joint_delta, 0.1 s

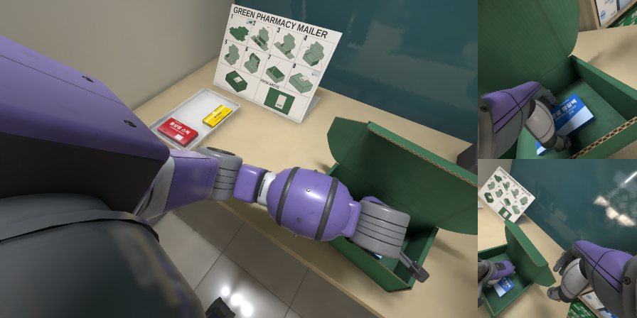R joints 79 47 -27 126 65 -101 32, 460 -175 339, 3 1 -100, 93 38 3, 34, tips 15 23 125, 21 71 126, 4 71 126, -12 72 122. L joints 59 15 -70 101 6 -86 70, 459 -35 24, 0 0 -100, -100 1 0, 60, tips 15 -8 124, 21 -83 125, 4 -83 125, -13 -82 121. Torso joints 466. Base. Head 46 53. Camera 121 53 546, 42 43 -80, 72 -70 0

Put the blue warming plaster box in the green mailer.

R500500500500500500500501t500500500 L496502499496496508502485t500489499i500505500m500503500r500502500 B500500500
